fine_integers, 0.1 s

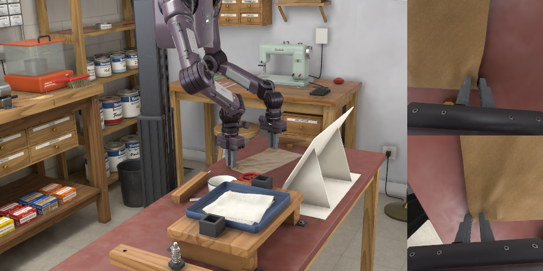R 234 -99 738, 0 0 -100, 87 -50 0, 14. L 373 142 739, 0 0 -100, -86 50 0, 14. Base. Camera 645 -2004 1476, -25 92 -30, 97 25 -4
23387,-9925,73835,27200,15699,11,1413,37344,14246,73936,-15664,27225,2,1414,0,0,0

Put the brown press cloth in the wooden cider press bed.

22263,-9075,76191,27129,15813,26,1413,35799,15091,76239,-15795,27143,-5,1414,-6,-13,0
